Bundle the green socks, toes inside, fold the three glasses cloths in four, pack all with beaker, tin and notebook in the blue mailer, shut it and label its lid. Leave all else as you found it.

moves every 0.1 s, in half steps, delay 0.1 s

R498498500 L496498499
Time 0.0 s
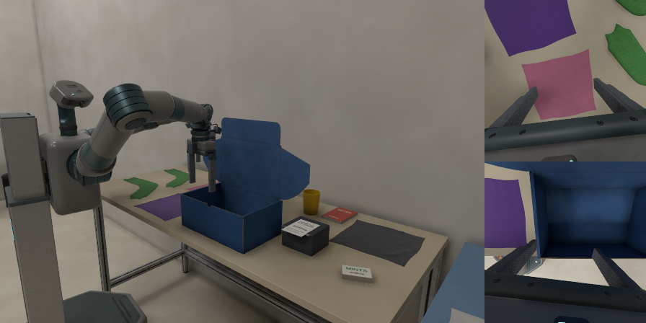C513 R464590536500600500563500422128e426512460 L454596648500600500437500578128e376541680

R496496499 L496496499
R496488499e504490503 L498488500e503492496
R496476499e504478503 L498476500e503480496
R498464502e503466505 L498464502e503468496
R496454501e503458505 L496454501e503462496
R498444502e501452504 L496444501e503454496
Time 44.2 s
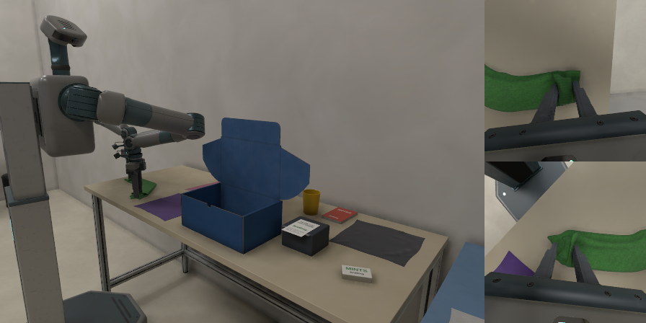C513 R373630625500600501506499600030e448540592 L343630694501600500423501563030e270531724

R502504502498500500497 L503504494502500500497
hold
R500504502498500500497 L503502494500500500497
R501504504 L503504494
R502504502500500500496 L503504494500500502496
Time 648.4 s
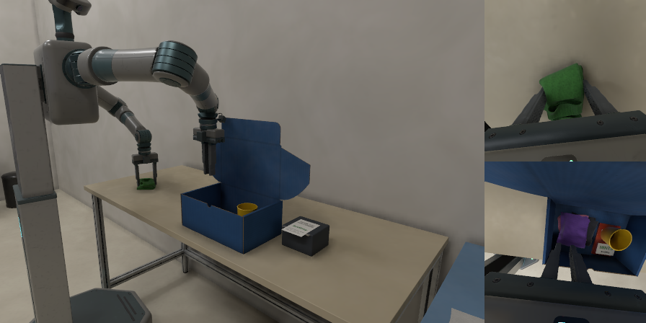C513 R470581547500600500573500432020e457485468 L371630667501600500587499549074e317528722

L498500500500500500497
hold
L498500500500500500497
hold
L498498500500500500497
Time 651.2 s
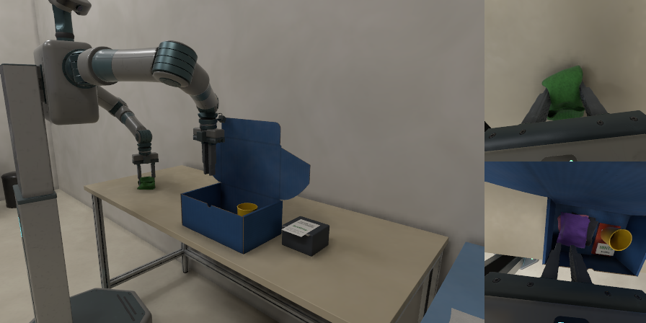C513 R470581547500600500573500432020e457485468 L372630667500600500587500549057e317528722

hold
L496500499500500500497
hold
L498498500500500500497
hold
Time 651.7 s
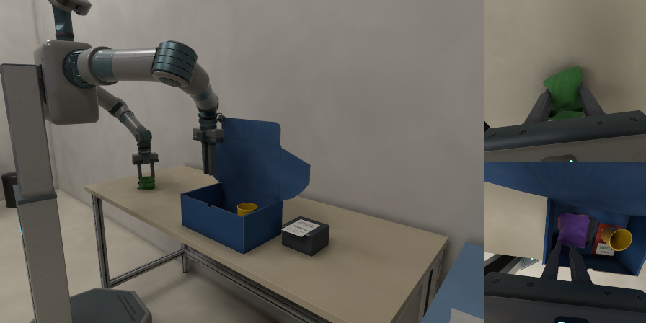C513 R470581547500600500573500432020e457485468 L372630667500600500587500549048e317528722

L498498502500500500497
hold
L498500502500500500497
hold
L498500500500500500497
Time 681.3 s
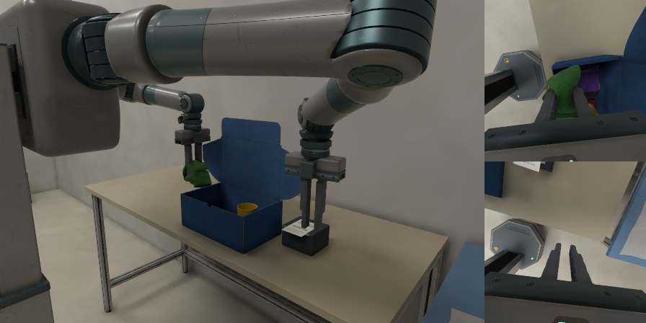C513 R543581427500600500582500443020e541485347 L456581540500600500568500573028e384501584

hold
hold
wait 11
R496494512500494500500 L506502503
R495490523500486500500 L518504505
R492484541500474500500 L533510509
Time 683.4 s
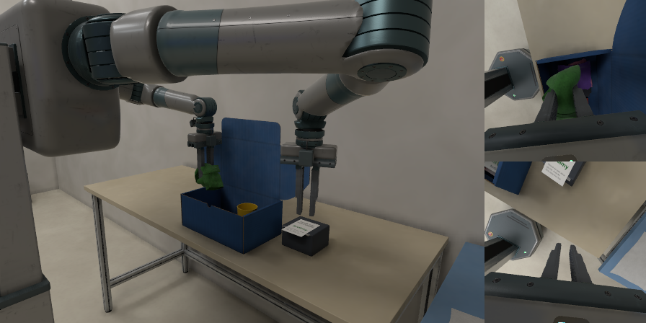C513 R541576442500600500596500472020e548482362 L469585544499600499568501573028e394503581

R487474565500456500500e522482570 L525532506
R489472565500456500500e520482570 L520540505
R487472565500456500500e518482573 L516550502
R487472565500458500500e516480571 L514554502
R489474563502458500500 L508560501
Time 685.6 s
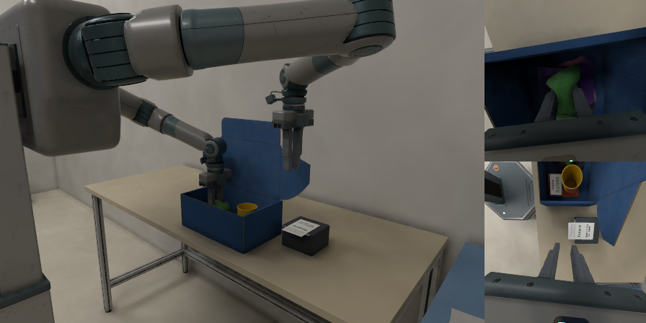C513 R539560482500600500578500563026e554471401 L476622545500600500568500573028e401524572

L498500500
L498502500
L498504498
L498506498500498498500
L500506498500498498538
L498504500
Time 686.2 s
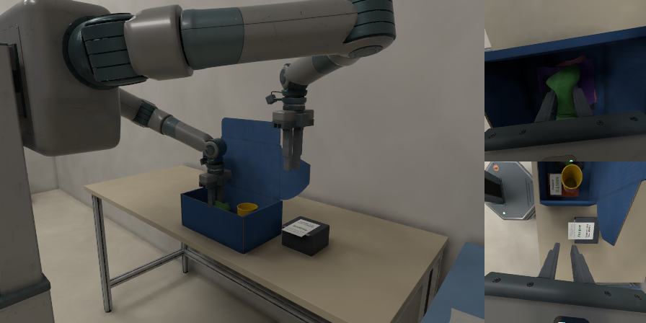C513 R539560482500600500578500563026e554471401 L476623545500600500568500573049e401524571

hold
hold
L498498500
hold
hold
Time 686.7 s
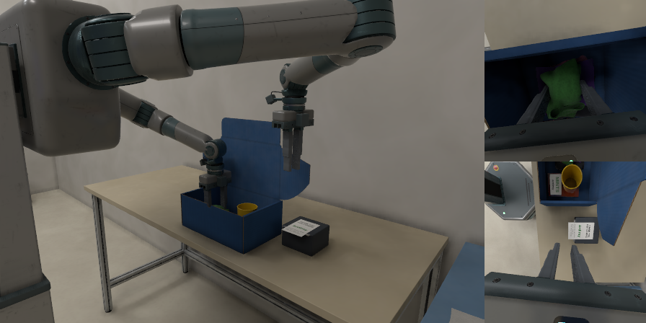C513 R539560482500600500578500563026e554471401 L476623545500600500568500574066e401525571

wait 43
L498498500500500500527
L498496500
L498494500500500500536
hold
L496494499
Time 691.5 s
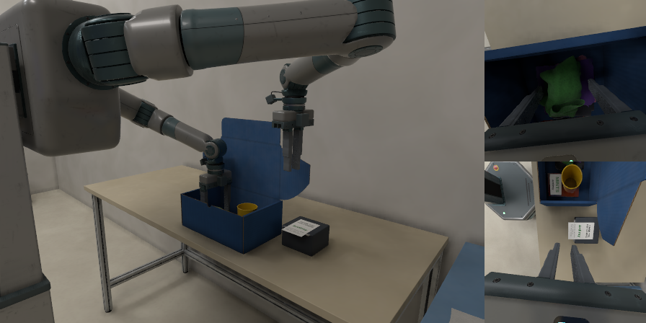C513 R539560482500600500578500563026e554471401 L476623545500600500568500574104e401524571

hold
hold
hold
L498498500
hold
hold
L498498498
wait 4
L498484500
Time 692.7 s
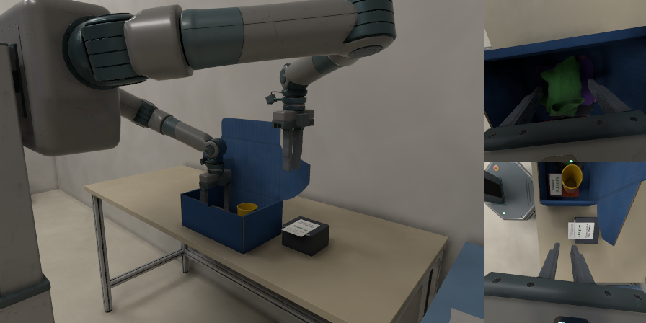C513 R539560482500600500578500563026e554471401 L476623545500600500568500574104e401524571

L498468500
L496446499
L496430499502502500500
L494418499
L494414499500502500497e499450518
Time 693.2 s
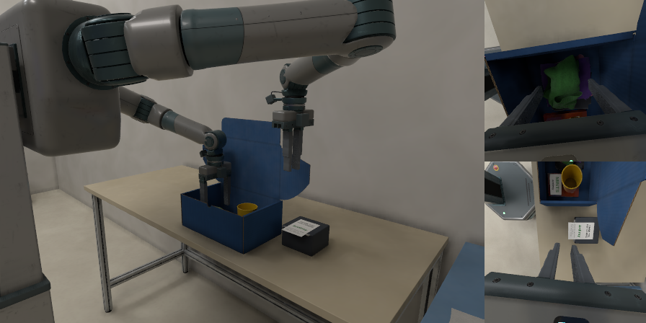C513 R539560482500600500578500563026e554471401 L476611544501600501568499573104e400518574

L490414499
L488416496
L486420498
L488424498
L490440499
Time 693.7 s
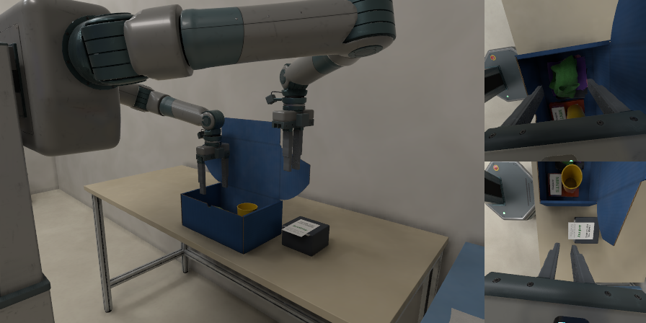C513 R539560482500600500578500563026e554471401 L474593544501600500569499573101e398508578

L492458497
L494476499
hold
hold
hold
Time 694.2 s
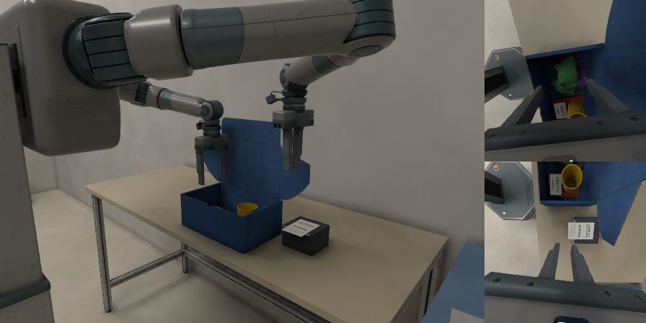C513 R539560482500600500578500563026e554471401 L473587544500600500569500573101e397505579

R498494502 L491486505500500500497
R501490506500498500500 L486472514
R502486512500496500500 L476448525500500500497
R504482517498496500500 L467434534
R505480521498494500500 L462422539500498500497e456450522
R507478523500494500503 L460420541e457448520
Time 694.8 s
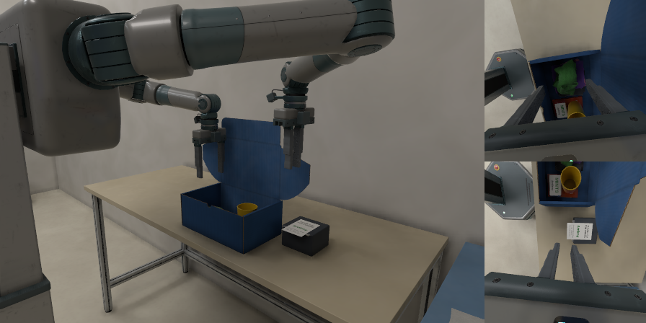C513 R540558485500600500576500565026e553470403 L469578549500600500569500573092e390498583

R509480523500494500500 L459422543500498502497e457448518
R509480523500494500500 L459426545500500502500
R510480528500492500500 L462430553500500502497
R510480532500492500500 L467432562
R513480538500492498500 L475436575500500500497
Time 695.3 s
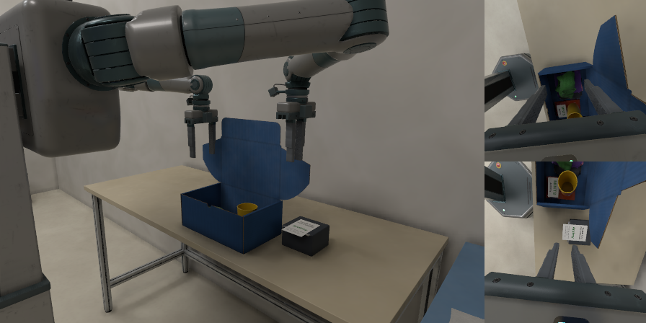C513 R542554491499600500573501569029e553469408 L461562559500600500568500573086e379488586

R514482542500492498500 L484440583
R516486545500492500500e493494549 L496454586500500500497
R517490549500494500500 L506466586
R522494556 L517482579502500500497
R526498558 L526492572
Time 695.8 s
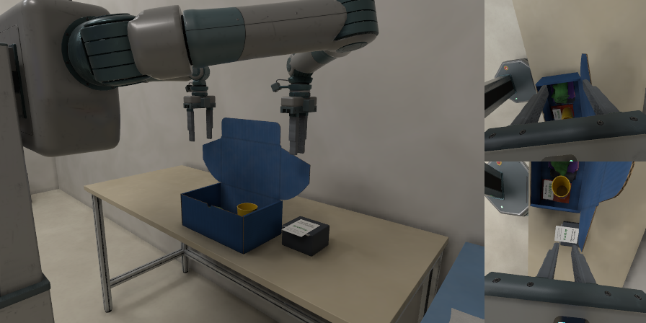C513 R546551501500600499569501573029e551468419 L460551578500600499568500573077e375483587

R523498550 L526498556502500500497
R517498535 L520498541
R508498517 L511498522502500500497
hold
L500496498500500498497
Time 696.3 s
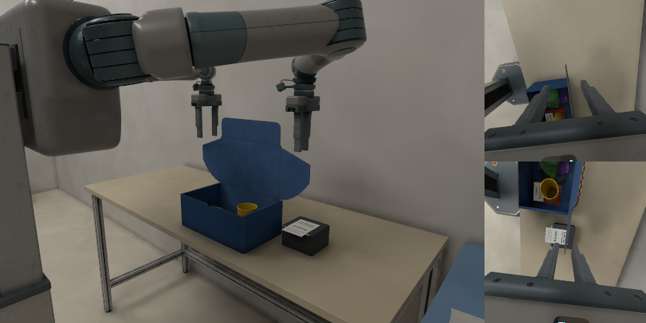C513 R550551510500600499569501573029e550469426 L464551589499600500568501573071e379483587

hold
L498498498500500500497
hold
R498498498500498500500 L498500500500500500497
R498498498 L498498498
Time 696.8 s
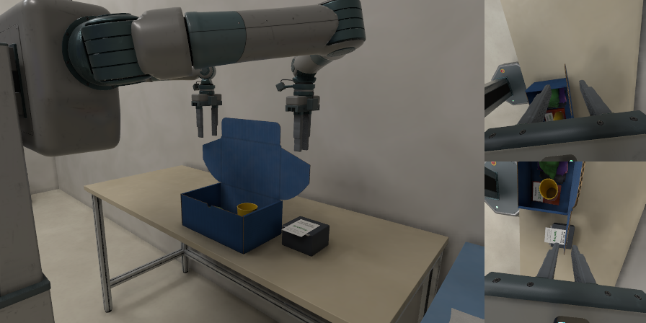C513 R550551510500600499569501573029e550469426 L464551589500600500568500573062e379483587

L498498498500500500497
hold
L498498498500500500497
hold
L498498498500500500497
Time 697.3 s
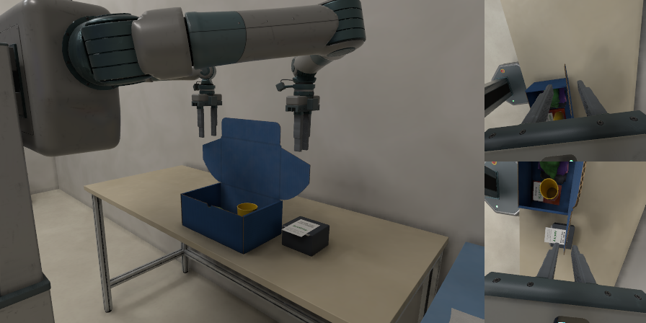C513 R550550510500600499568501573029e550469426 L464551589500600500568500573056e379483587

hold
L498498498502500500497
hold
L498498498500500498497
hold
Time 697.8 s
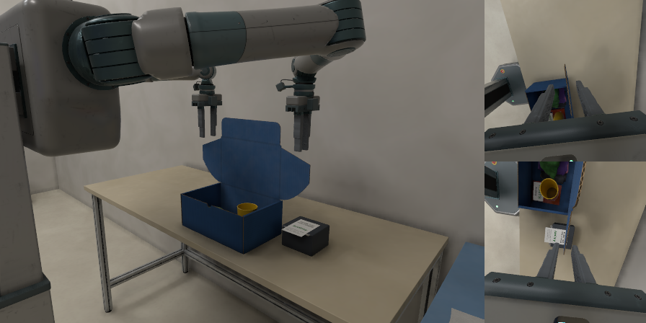C513 R550551510500600499568501573029e550469426 L465551589499600500568500573047e379483587

L496498499500500500497
hold
L498498498500500500497
hold
L498498498500500500497
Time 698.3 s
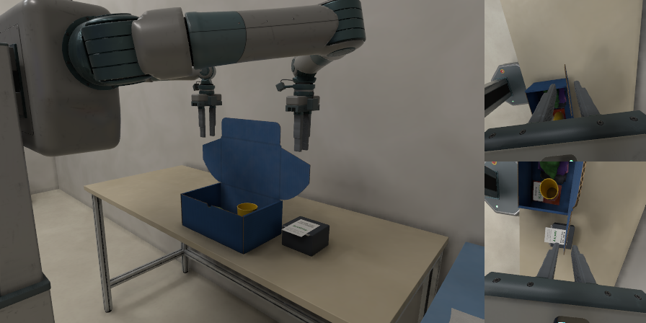C513 R550551510500600499568501573029e550469426 L464551589500600500568500573041e379483587

hold
L498498498500500500497
hold
L498498498500500500496
R503504494504500503500 L495504503499500496500
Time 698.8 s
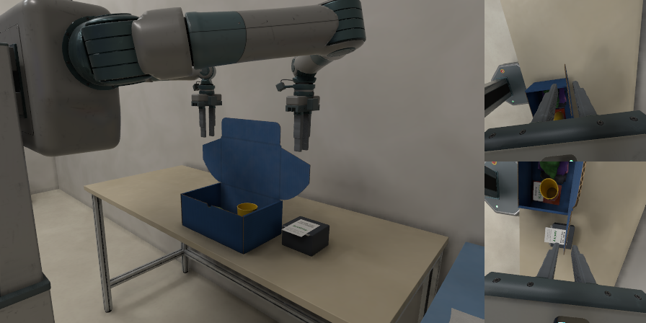C513 R550551510500600499568501573029e550469426 L464551589500600500568500573031e379483587

R509512491507500505496 L493512509495500493496
R516526486512500512500 L490524517490500486500
R518534486516500516496 L489534519484500484496e463526505
R514546488514500514500e511540469 L490544515486498486500e471532504
R507550495511498508497e506534487 L495550507491500491496e490534501
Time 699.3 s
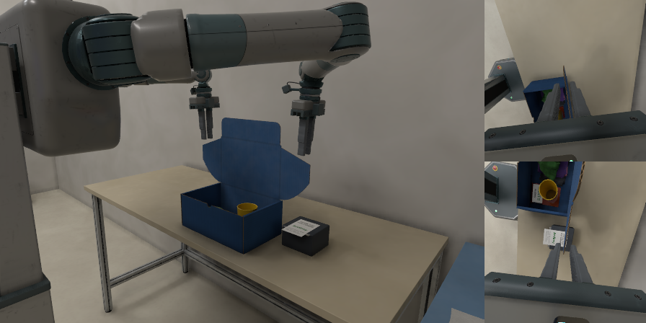C513 R553556508492599507568500573021e552475418 L463556592508599493568500573023e372488588

R500554498e502530502 L500552500e498530498
R498552498502500500500 L498554498500500498500e508532497
R498544498 L498544498e508524497
R498530498 L498530498
R498516498 L498516498
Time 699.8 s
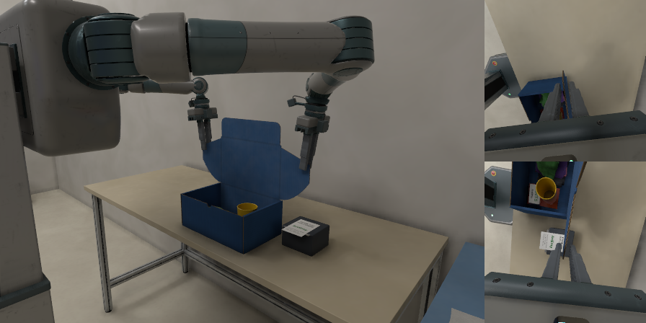C513 R554567508490599510568500574018e552480418 L463567592510599491568500573019e371493587

hold
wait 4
R498498498
R499498496
hold
hold
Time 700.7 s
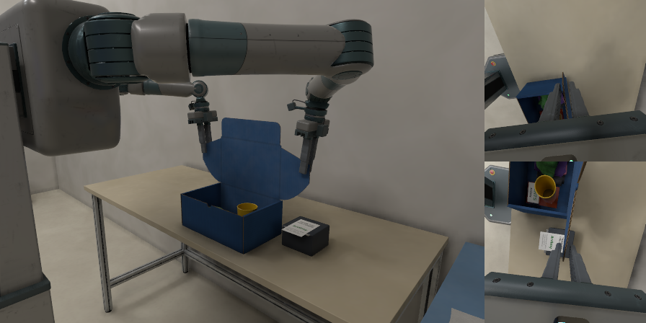C513 R554569508490599510568500574018e553481418 L463569592510599491568500573019e371494587

hold
R498498498500500500496 L496498497500500500496
hold
R498498498500500500496
L498498498500500500496
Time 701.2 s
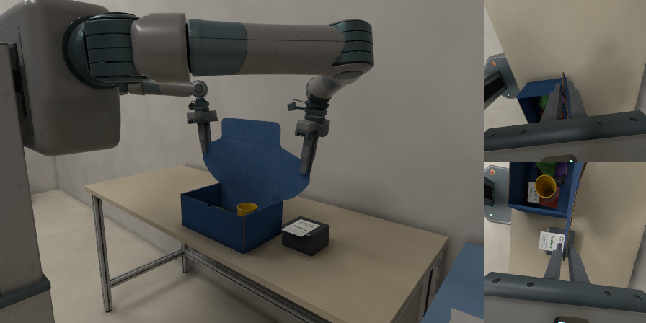C513 R554569507490599510568500574011e553481418 L463569592510599491568500573015e371494587

R498498498500500500497
L498498498500500500497
R498498498500500500497
L498498498500500500497
hold
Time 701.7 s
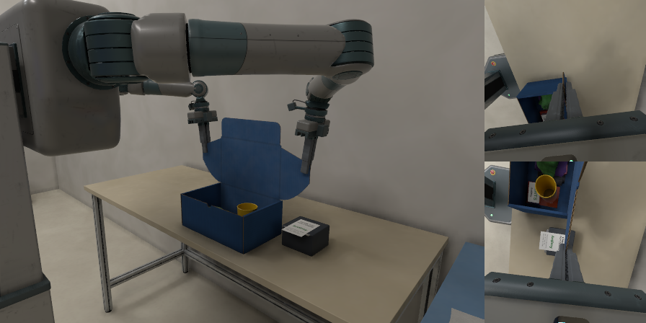C513 R554569507490599509568500574002e553481418 L463569592510599491568500573002e371494587

hold
hold
R495498495500504500500 L495496495500494500500
R491498493500510500500 L493496491500490500506
R486496488500518500500 L488496486500482500500
R480496485500526500500 L486496482500476500500
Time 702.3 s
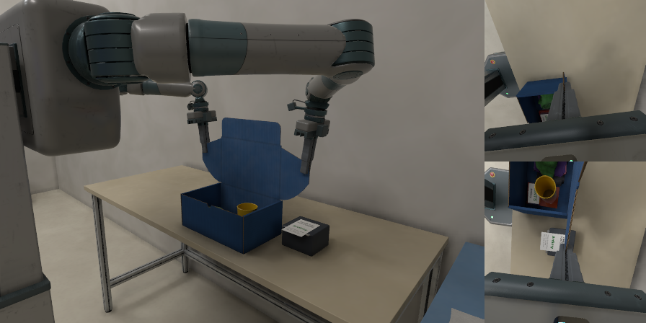C513 R553569506490599510572500570002e553481417 L462569591511599492564500577002e369494587

R476496484500530500500 L483496477500472500500
R476496484500530500500 L483496475498470500500
R476496484500530500500 L486496474498470500500
R474498484500532500500 L488496474498470500500
R474498486500532500500 L488498472498470500500
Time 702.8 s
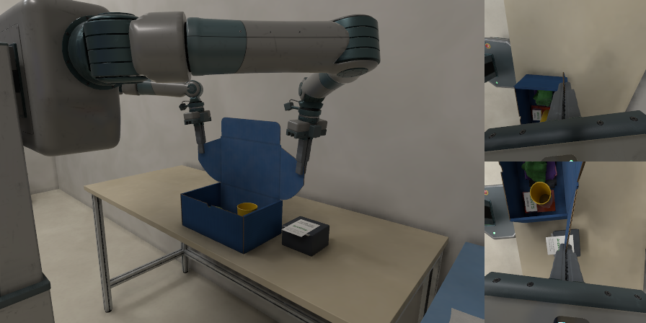C513 R548568503493599512586500551002e553480412 L458568587513599494545499589002e365494588

R474498486500532500500e500494498 L490498472498468500500
R473498488500532500500e500492498 L490498470498468500500
R473498490500532500500e500494502 L492496471498468500500
R473498492500532500500e499498506 L492498471498468500500
R473498492500532500500e499498504 L494498471498470500500
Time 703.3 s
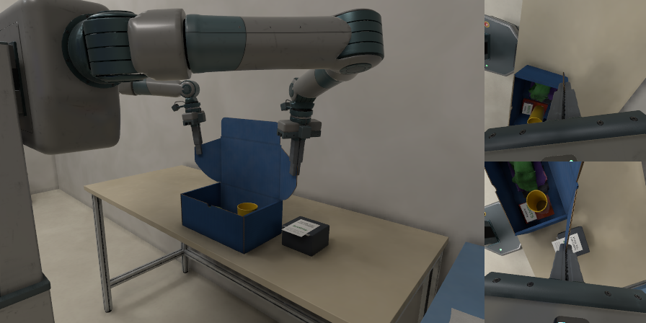C513 R543568501496599514596500528002e554478409 L456568581514599498521499598002e362494588

R473496494500530500500e499498504 L496498471498470500500
R473496494500530500500e499498506 L498496469498470500500
R472498496500530500500e498496512 L498496471500470500500
R474498496500528500500 L498496471500474502500
R480498499500522500500 L499498478498480500500
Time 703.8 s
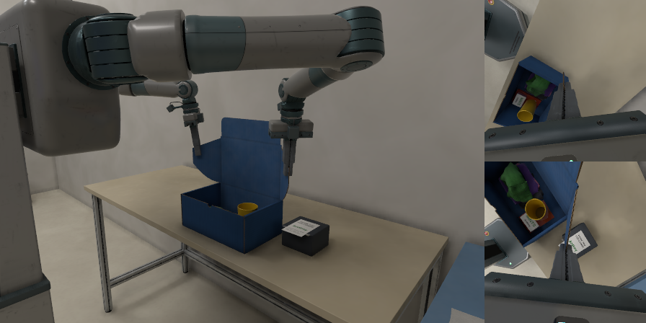C513 R537568500500599514600500505002e554477410 L456568575514599501498499600002e362495588

R486498498500514500500 L500498484498486500500e512496500
R492498499500508500500 L499498490498492500500
hold
hold
L499498496500500500500
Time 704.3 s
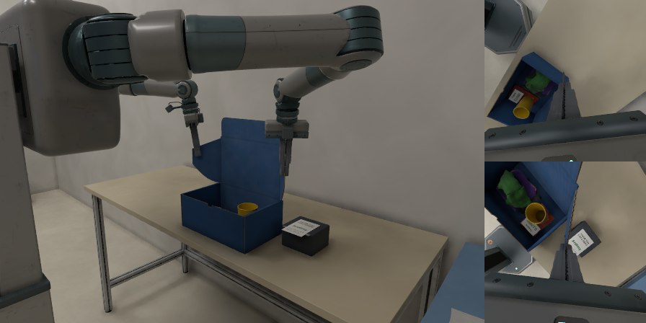C513 R535568500500599514600500498002e553477411 L456568574514599502491500600002e363494588

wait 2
R494496499500506500500 L499496492500496500500
R488496498500512500500 L500496488500490500500
R482496499500518498500 L503496482500482500500
R478496501500524498500 L503498476500476500500
R473498502500528500500 L504498472498472500500
